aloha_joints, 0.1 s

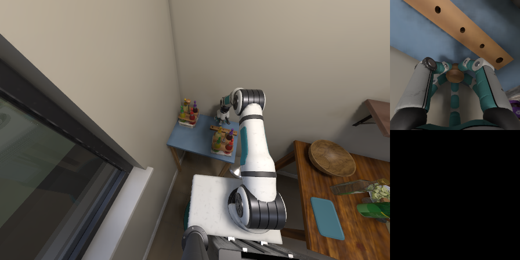R joints -4 67 73 -4 33 -53, 727 41 47, 13 -3 -99, 50 87 5, 32, tips 0 -24 146, 23 -7 145, 14 19 146, -14 19 146, -23 -7 145. Torso joints 862. Base. Camera 15 195 945, 55 6 -83, 10 -99 0
[-0.072, 1.170, 1.267, -0.064, 0.570, -0.923, 0.20, 0.000, -0.024, 0.146, 0.023, -0.007, 0.145, 0.014, 0.019, 0.146, -0.014, 0.019, 0.146, -0.023, -0.007, 0.145, 0.862, 0.000, 0.000, 0.000]

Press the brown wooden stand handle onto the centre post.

[-0.073, 1.068, 1.374, -0.065, 0.567, -0.922, 0.11, 0.000, -0.012, 0.140, 0.007, -0.002, 0.137, 0.003, 0.005, 0.136, -0.004, 0.005, 0.137, -0.007, -0.002, 0.137, 0.862, 0.000, 0.000, 0.000]
